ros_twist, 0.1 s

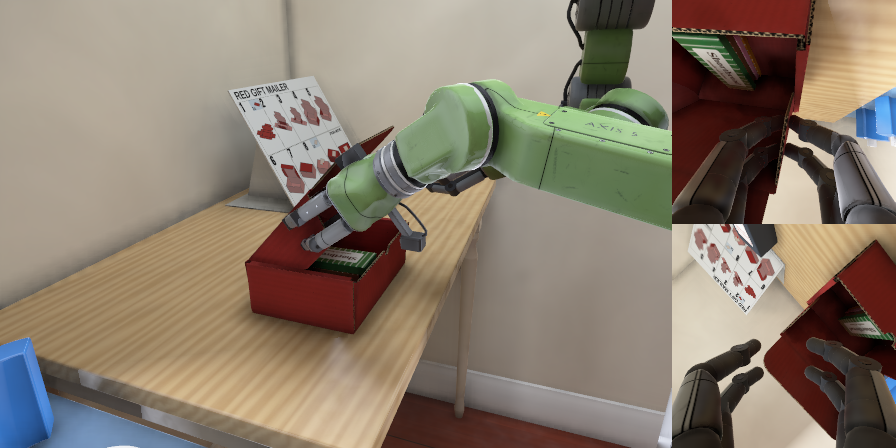R 319 -68 200, 97 -17 -19, -3 65 -76, 50, tips 18 -33 147, 18 33 146, -18 33 146, -18 -33 147. L 424 118 136, 81 -17 -56, 11 98 -14, 0, tips 18 10 145, 18 -3 144, -18 -7 144, -18 6 145. Base. Camera 154 637 357, 38 -86 -35, -92 -39 -3

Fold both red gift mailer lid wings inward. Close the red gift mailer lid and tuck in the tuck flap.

right_twist: {linear: {x: 0.076, y: 0.077, z: 0.090}, angular: {x: -1.40, y: 0.20, z: 0.63}}
right_gripper: {position: 0.049}
right_thumb: {thumb_x: 0.000, thumb_y: 0.000, thumb_z: 0.000}
right_index: {index_x: 0.000, index_y: 0.000, index_z: 0.000}
right_middle: {middle_x: 0.000, middle_y: 0.000, middle_z: 0.000}
right_ring: {ring_x: 0.000, ring_y: 0.000, ring_z: 0.000}
left_twist: {linear: {x: 0.000, y: 0.000, z: 0.000}, angular: {x: 0.00, y: 0.00, z: 0.00}}
left_gripper: {position: 0.000}
left_thumb: {thumb_x: 0.009, thumb_y: 0.010, thumb_z: 0.000}
left_index: {index_x: 0.000, index_y: 0.010, index_z: -0.010}
left_middle: {middle_x: -0.010, middle_y: -0.002, middle_z: 0.011}
left_ring: {ring_x: 0.000, ring_y: 0.000, ring_z: 0.000}
cmd_vel: {linear: {x: 0.000, y: 0.000}, angular: {z: 0.00}}
